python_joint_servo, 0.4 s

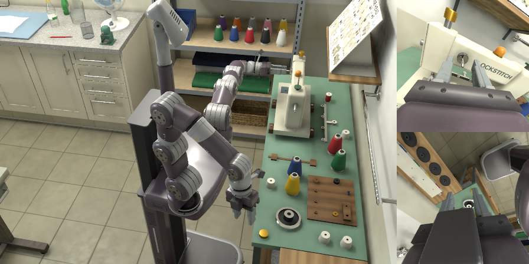R joints 14 -15 7 130 0 51 92, 299 -249 333, 13 -4 -99, -95 27 -14, 44. L joints 95 82 6 33 -88 -87 -106, 233 788 234, 99 15 0, 14 -96 26, 44. Torso joints 727. Base. Camera 469 -1015 1418, -28 69 -67, 94 35 -4
right.servo_j([0.250, -0.271, 0.117, 2.273, -0.007, 0.886, 1.600])
right.gripper.move(0.044)
left.servo_j([1.656, 1.424, 0.107, 0.579, -1.541, -1.516, -1.850])
left.gripper.move(0.044)
torso.move(0.727)
base.move(0.000, 0.000, 0.000)

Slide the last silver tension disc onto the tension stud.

right.servo_j([0.252, -0.270, 0.117, 2.272, -0.006, 0.886, 1.598])
left.servo_j([1.624, 0.922, 0.322, 0.981, -1.536, -1.306, -1.939])
left.gripper.move(0.046)
